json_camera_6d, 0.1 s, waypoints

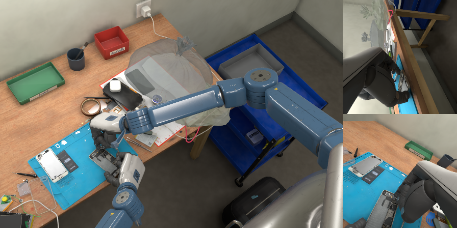R -285 125 1400, -28 66 69, -78 -58 24, 0, tips 29 62 114, 25 67 176, 9 62 106, -14 57 94, -31 55 85. L -216 207 1380, -67 -10 74, -61 64 -47, 38, tips 20 -24 176, 21 -105 178, 9 -62 94, -14 -59 84, -30 -58 76. Camera 1323, 13 -51 -85
{"right": {"position": [-0.285, 0.125, 1.400], "rotation": [-0.560, 0.471, -0.681, -0.779, -0.579, 0.239], "gripper": 0.000, "thumb": [0.029, 0.062, 0.114], "index": [0.025, 0.067, 0.176], "middle": [0.009, 0.062, 0.106], "ring": [-0.014, 0.057, 0.094], "little": [-0.031, 0.055, 0.085]}, "left": {"position": [-0.216, 0.207, 1.380], "rotation": [0.424, 0.765, 0.485, -0.610, 0.637, -0.471], "gripper": 0.038, "thumb": [0.020, -0.024, 0.176], "index": [0.021, -0.105, 0.178], "middle": [0.009, -0.062, 0.094], "ring": [-0.014, -0.059, 0.084], "little": [-0.030, -0.058, 0.076]}}

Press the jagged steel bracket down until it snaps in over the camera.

{"right": {"position": [-0.286, 0.131, 1.405], "rotation": [-0.559, 0.472, -0.681, -0.780, -0.579, 0.239], "gripper": 0.000, "thumb": [0.029, 0.062, 0.114], "index": [0.025, 0.068, 0.177], "middle": [0.009, 0.062, 0.105], "ring": [-0.014, 0.057, 0.094], "little": [-0.031, 0.055, 0.085]}, "left": {"position": [-0.217, 0.208, 1.382], "rotation": [0.432, 0.764, 0.480, -0.608, 0.639, -0.471], "gripper": 0.024, "thumb": [0.022, -0.030, 0.176], "index": [0.022, -0.099, 0.177], "middle": [0.009, -0.062, 0.094], "ring": [-0.015, -0.059, 0.084], "little": [-0.030, -0.058, 0.076]}}
